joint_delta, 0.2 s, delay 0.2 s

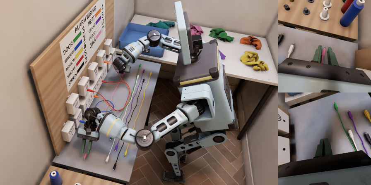R joints 130 10 -118 72 -92 103 -29, 579 -191 854, -3 -64 -77, -100 5 0, 4. L joints 93 48 -54 73 28 -107 99, 593 552 854, -1 65 -76, 100 1 0, 20. Torso joints 352. Base. Camera 248 1186 1975, 11 -72 -69, -97 -22 9

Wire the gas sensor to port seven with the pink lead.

R482489495469490488487503 L488492500492494514508500
